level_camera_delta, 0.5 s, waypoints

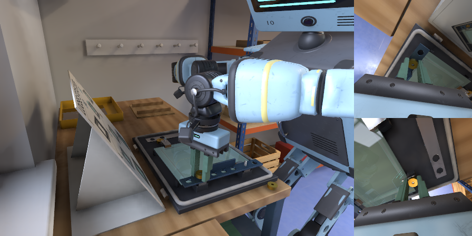R 90 317 726, 0 100 -1, -21 1 98, 22. L 61 314 460, -1 100 -1, -72 0 69, 22. Base. Camera 372, 0 35 94, 100 -1 0

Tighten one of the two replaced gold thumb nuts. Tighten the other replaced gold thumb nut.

R500500499501630500478 L501500500499630498478 B500500500
